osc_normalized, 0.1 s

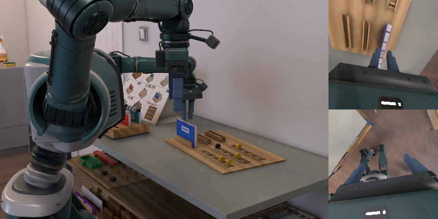R 290 -200 338, 0 0 -100, 0 -100 0, 110. L 398 479 122, -1 1 -100, -91 -41 0, 20. Base. Camera 203 -1163 546, 6 97 -23, 100 -6 0

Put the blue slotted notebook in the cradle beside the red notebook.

[0.000, 0.000, 0.000, 0.000, 0.000, 0.000, -1.00, -0.002, 0.003, -0.014, 0.000, 0.000, 0.000, 0.63, 0.000, 0.000, 0.000]
